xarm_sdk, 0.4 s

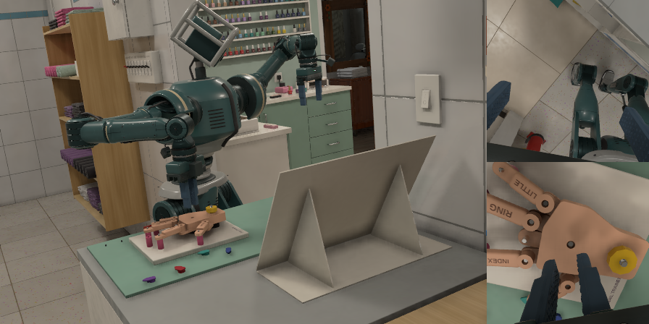R 320 -445 111, 0 0 -100, -4 100 0, 20. L 307 281 278, 0 0 -100, 0 -100 0, 110. Base. Camera 1290 -1471 529, -59 78 -22, 81 58 -11
right.set_servo_cartesian([320.1, -445.4, 110.8, 179.7, 0.1, -177.6])
right.set_gripper_position(153)
left.set_servo_cartesian([307.3, 280.8, 278.1, 180.0, 0.0, 0.0])
left.set_gripper_position(850)
base.move(0.0, 0.0, 0.0)

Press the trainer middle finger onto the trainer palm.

right.set_servo_cartesian([409.8, -405.9, 108.3, 179.9, 0.6, -221.7])
left.set_servo_cartesian([307.1, 280.8, 278.0, 180.0, 0.0, 0.0])
base.move(-0.1, -0.1, 0.0)
